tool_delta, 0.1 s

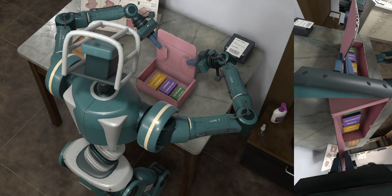R 177 1379 1179, -65 58 48, -60 -1 -80, 12. L 42 1378 1279, 65 57 -50, -60 0 -80, 6. Base. Camera 1569, -1 82 58, 100 1 0

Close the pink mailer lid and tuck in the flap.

R498498500500500500538 L498499502501499499494 B500500500
